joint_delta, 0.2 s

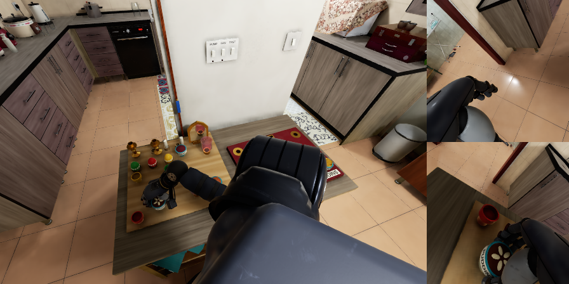R joints -9 13 3 111 34 -70 -34, 424 -222 45, 0 0 -100, 82 57 0, 55, tips 15 12 125, 21 82 126, 4 81 126, -13 81 121, -28 81 110. L joints 60 92 -67 141 52 -69 69, 400 340 297, 0 0 -100, -98 -20 0, 96, tips 15 12 123, 21 -106 124, 4 -106 125, -13 -107 122, -28 -104 102. Torso joints 815. Base. Head -61 47. Camera 88 -70 726, 33 -60 -73, -88 -48 0

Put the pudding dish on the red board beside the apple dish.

R500500500500500500500485t500501500i500498500m500498500r500494500l500497500 B500500500
